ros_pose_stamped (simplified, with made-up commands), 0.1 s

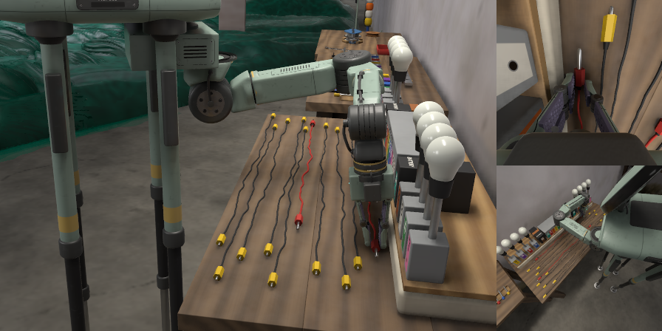R 475 -457 25, 15 -6 -99, -90 40 -16, 16. Base. Camera -55 -1389 588, 25 90 -37, 97 -26 2
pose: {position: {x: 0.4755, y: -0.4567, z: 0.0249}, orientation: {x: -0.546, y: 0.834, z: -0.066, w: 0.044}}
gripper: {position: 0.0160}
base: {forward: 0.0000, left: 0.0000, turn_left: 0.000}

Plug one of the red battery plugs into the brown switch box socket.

pose: {position: {x: 0.4739, y: -0.4477, z: 0.0447}, orientation: {x: -0.568, y: 0.819, z: -0.063, w: 0.045}}
gripper: {position: 0.0001}
base: {forward: -0.0002, left: 0.0000, turn_left: 0.000}
